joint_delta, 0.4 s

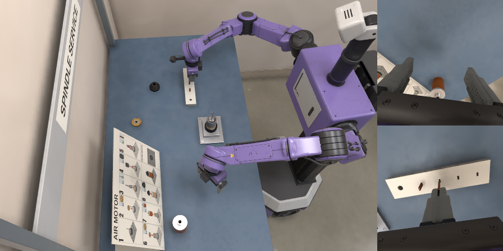R joints 66 55 119 94 -59 -124 -97, 538 -310 69, 0 0 -100, -11 -99 0, 2. L joints 146 13 14 81 3 -80 66, 570 246 194, 0 0 -100, -52 85 0, 94. Torso joints 720. Base. Camera 722 618 1354, -8 -46 -88, -98 18 0

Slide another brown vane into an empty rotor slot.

R598467458558620413664498 L500501500501500501500500 B500500500
